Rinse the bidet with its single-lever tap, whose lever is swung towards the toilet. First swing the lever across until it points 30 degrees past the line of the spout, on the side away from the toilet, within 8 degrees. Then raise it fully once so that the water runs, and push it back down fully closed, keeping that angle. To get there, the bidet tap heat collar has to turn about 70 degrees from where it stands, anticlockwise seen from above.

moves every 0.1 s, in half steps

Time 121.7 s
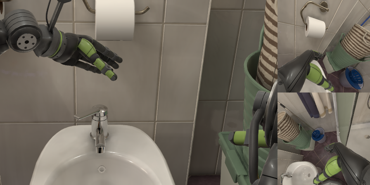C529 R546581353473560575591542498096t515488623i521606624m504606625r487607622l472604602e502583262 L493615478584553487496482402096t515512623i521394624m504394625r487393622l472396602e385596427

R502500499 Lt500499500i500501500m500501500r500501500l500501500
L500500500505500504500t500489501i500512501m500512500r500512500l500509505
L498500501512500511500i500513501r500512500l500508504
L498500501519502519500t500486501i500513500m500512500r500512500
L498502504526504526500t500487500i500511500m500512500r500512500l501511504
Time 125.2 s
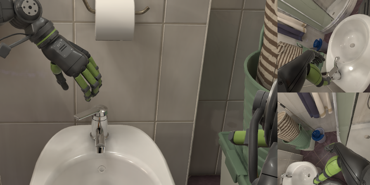C529 R546581353474560575591542498096t515488623i521606624m504606625r487607622l472604602e502582262 L471640495519594528417500556060t515490624i521416625m504416625r488415622l473414609e386580455

hold
hold
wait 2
L501496497
hold
L502498499
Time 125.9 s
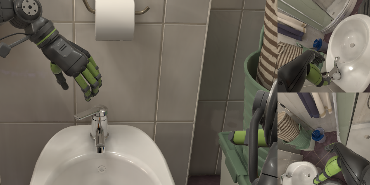C529 R546581353473560575591542498096t515488623i521606624m504606625r487607622l472604602e502582262 L471640495519594528417500556060t515490624i521416625m504416625r488415622l473414609e386580455

hold
L502500499t500493500i500506500m500506500r500506500l500505500
L502514496t500487500i500512500m500512500r500512500l500511500e507522489
L504532495i500512500m500512500r500512500l500511500e515542479
L508550497t500490500i500512500m500512500r500512500l500510500e522542482
L510560501t500491500i500512500m500512500r500512500l500511500
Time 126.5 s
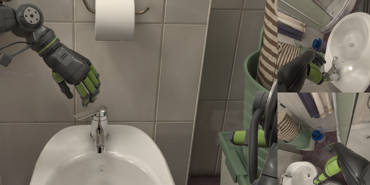C529 R546581353473560575591542498096t515488623i521606624m504606625r487607622l472604602e502583262 L471647495519594528417500556034t515478624i521429625m504429625r488428622l473426609e389586452

L510562505t500491500i500505500m500505500r500505500l500510500
L511560507t500497500i500505500m500505500r500505500l500505500
L511548510500498500500t500497500l500502500
L508534509m500501500r500507500l500505500
L505516504t501493498i500503499m500501499
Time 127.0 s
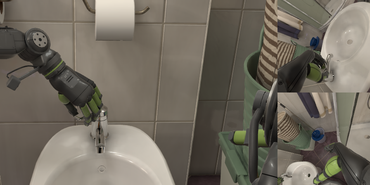C529 R546581353473560575591542498096t515488623i521606624m504606625r487607622l472604602e502583262 L474662497519594528416501555018t515471624i521438626m504437625r487437622l473436610e396593452

Lt501490497i500506498m500504499r500501499l500499500
Lt501490497m500504499r500500499
L499498498i500504499r500503499l500503500
Lt500495499r500502499
Lt500497500l500506500
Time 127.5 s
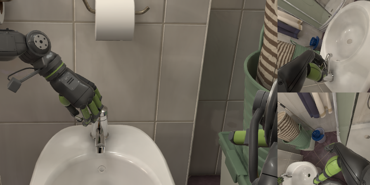C529 R546581353473560575591542498096t515488623i521606624m504606625r487607622l472604602e502583262 L474663497519594528417500555007t516464623i521444624m504440625r487437622l473438610e396593452

Lt500498500i500499501
Lt500499500m500501500r501501500
Lt500501500l500501500
Li500499500
Lt500501500l500501500
hold
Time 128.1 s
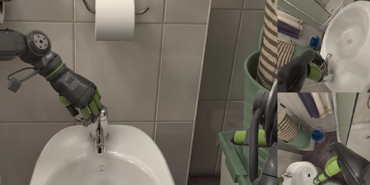C529 R546581353473560575591542498096t515488623i521606624m504606625r487607622l472604602e502583262 L474662497519594528416500555010t516466623i521442625m504440625r488437622l473443610e396593452

L502496496500496500500t500501501i500499501
L507496493500488500500i500496501m500498501l500495500
L514498491500478500500i500499500m500500501l500500499
L519500488500470500500
L523500488503466501500t500499500m500501500l500503500
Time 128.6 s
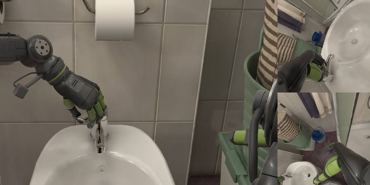C529 R546581353473560575591542498096t515488623i521606624m504606625r487607622l472604602e502583262 L477663496513594531408500539013t515469625i521441625m504440626r488438622l473443609e395594449

L524498489502466499500
L525496491500466500500
L526496493500466500500i500497501m500498500l500492500
L527496495502466499500t500499499
L527496497502464499500l500494500
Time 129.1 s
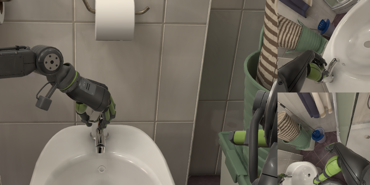C529 R546581353473560575591542498096t515488623i521606624m504606625r487607622l472604602e502583262 L483663494503594534400500508016t515470625i521438626m504439626r488438622l473437609e398601441

L526496500500464500500t500498499l500498500
L526496500500466500500
L526496500500466500500
L527496502500466500500
L525498503501466502500t499497500e550528471
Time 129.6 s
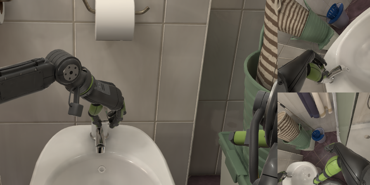C529 R546581353473560575591542498096t515488623i521606624m504606625r487607622l472604602e502583262 L489663495492594533403501475017t515470624i521438626m504438626r488438622l473436609e411612429

L525498506501466502500e544520484
L523496507500466500500t499496499e543516489
L523496509500466500500e544512491
L520498509501468502500t500497499e540510496
L516498506501476502500e532506499
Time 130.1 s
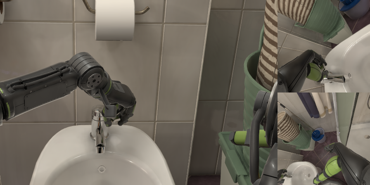C529 R546581353473560575591542498096t515488623i521606624m504606625r487607622l472604602e502583262 L494663497482594529415500447015t515468624i521438626m504438626r488438622l473436609e422616426

L510496505500486500500e519504500
L504496502500494500500e510502501
hold
hold
L500496500t500499500i500507500m500506500r500505500l500505500e494498509
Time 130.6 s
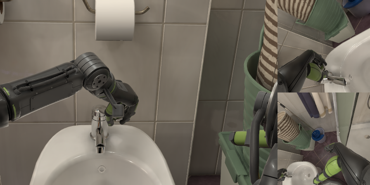C529 R546581353473560575591542498096t515488623i521606624m504606625r487607622l472604602e502583262 L495662497481594528417500444015t515468624i521438626m504438626r488438622l473436609e425617426

L500494500499500498500t500501500e489494516
L499488503496500498500i500507499m500506499r500503500l500506500e485492521
L496480505493500497500t500499500i500506499m500502499r500502499l500507500e483490525
L493470507491500494500t500492498m500502498r500502499l500507500e483490525
L490464511490500492500t501487496i500505498m500504498r500503499e483490525
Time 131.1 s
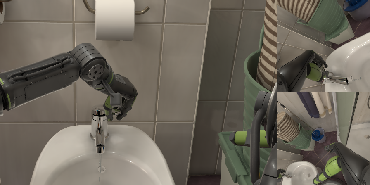C529 R547581353473560575591542498096t515488623i521606624m504606625r487607622l472604602e502583262 L495659498484596524417500444010t515469625i521446626m504442626r488440622l472446610e421615431

L490464514489500493500t501484495i499506497m500505497
L490462514489500493500m500506497r500504499
L491468513491500494500t500490497m500506497r501505498
L493474511494500494500t500491497m500505498r501505498
Li500503499
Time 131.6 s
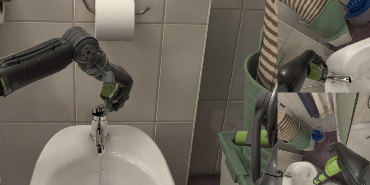C529 R547581353473560575591542498096t515488623i521606624m504606625r487607622l472604602e502583262 L493654500490599514417499445003t518463623i521449624m504442626r488440623l473448609e418612436

L495476510r500504498
hold
hold
hold
hold
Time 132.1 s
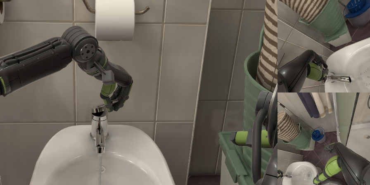C529 R547581353473560575591542498096t515488623i521606624m504606625r487607622l472604602e502583262 L493653500490599513417499445003t518463623i521448624m504441627r487440622l473448609e418612437

hold
hold
hold
hold
hold
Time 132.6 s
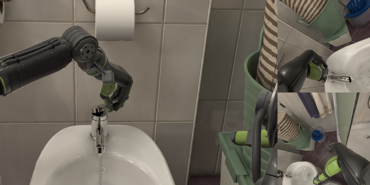C529 R547581353473560575591542498096t515488623i521606624m504606625r487607622l472604602e502583262 L493653500490599513417499445003t518463623i521448624m504441627r487440622l473448609e418612437

hold
hold
hold
hold
hold
